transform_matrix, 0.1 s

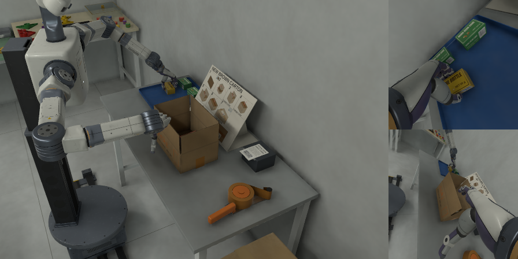R 430 -351 284, 3 17 -98, 20 96 17, 96, tips 15 -36 106, 21 130 107, 4 131 108, -13 130 104, -31 125 83. L 537 491 28, -7 -2 -100, -96 -26 7, 49, tips 15 -14 125, 21 -77 125, 4 -77 125, -13 -77 122, -28 -78 109. Base. Camera 428 -1485 1154, 11 80 -59, 99 -13 0
right matrix: -0.978 0.205 0.030 0.430 0.207 0.963 0.170 -0.351 0.006 0.173 -0.985 0.284; gripper: 0.096; thumb: 0.015 -0.036 0.106; index: 0.021 0.130 0.107; middle: 0.004 0.131 0.108; ring: -0.013 0.130 0.104; little: -0.031 0.125 0.083
left matrix: 0.258 -0.964 -0.069 0.537 -0.966 -0.257 -0.020 0.491 0.002 0.072 -0.997 0.028; gripper: 0.049; thumb: 0.015 -0.014 0.125; index: 0.021 -0.077 0.125; middle: 0.004 -0.077 0.125; ring: -0.013 -0.077 0.122; little: -0.028 -0.078 0.109
base: 0.000 0.000 0.000

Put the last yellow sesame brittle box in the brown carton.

right matrix: -0.978 0.205 0.030 0.430 0.207 0.963 0.171 -0.351 0.007 0.174 -0.985 0.283
left matrix: 0.258 -0.964 -0.069 0.537 -0.966 -0.257 -0.020 0.491 0.001 0.072 -0.997 0.028; gripper: 0.033; thumb: 0.015 -0.013 0.125; index: 0.021 -0.075 0.125; middle: 0.004 -0.076 0.125; ring: -0.013 -0.071 0.122; little: -0.028 -0.072 0.109
